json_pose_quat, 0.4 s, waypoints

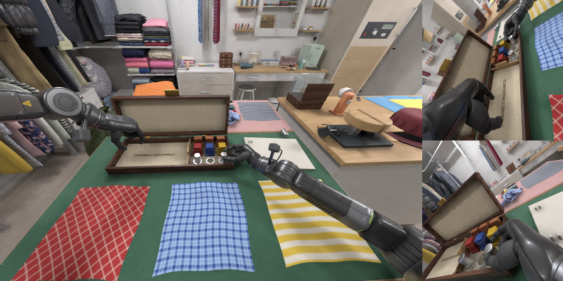R 575 -90 857, 18 94 -28, 98 -20 -2, 16, tips 15 25 124, 15 69 125, 6 43 74, -10 40 66, -21 39 59. L 569 259 927, 15 10 -98, -57 82 -1, 26, tips 15 -19 124, 15 -75 125, 6 -43 74, -10 -40 66, -21 -39 59. Base. Head -3 30. Camera 170 -4 1269, 77 -4 -64, -5 -100 1
{"right": {"position": [0.575, -0.090, 0.857], "rotation": [0.388, -0.622, -0.500, -0.460], "gripper": 0.016, "thumb": [0.015, 0.025, 0.124], "index": [0.015, 0.069, 0.125], "middle": [0.006, 0.043, 0.074], "ring": [-0.010, 0.040, 0.066], "little": [-0.021, 0.039, 0.059]}, "left": {"position": [0.569, 0.259, 0.927], "rotation": [0.085, -0.300, 0.950, 0.024], "gripper": 0.026, "thumb": [0.015, -0.019, 0.124], "index": [0.015, -0.075, 0.125], "middle": [0.006, -0.043, 0.074], "ring": [-0.010, -0.040, 0.066], "little": [-0.021, -0.039, 0.059]}, "base": [0.000, 0.000, 0.000], "head": [-0.051, 0.524]}

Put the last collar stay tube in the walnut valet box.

{"right": {"position": [0.611, -0.179, 0.924], "rotation": [0.288, -0.763, -0.369, -0.446], "thumb": [0.015, 0.023, 0.124], "index": [0.016, 0.070, 0.125], "little": [-0.021, 0.039, 0.058]}, "left": {"gripper": 0.025, "ring": [-0.010, -0.041, 0.066], "little": [-0.021, -0.039, 0.060]}}
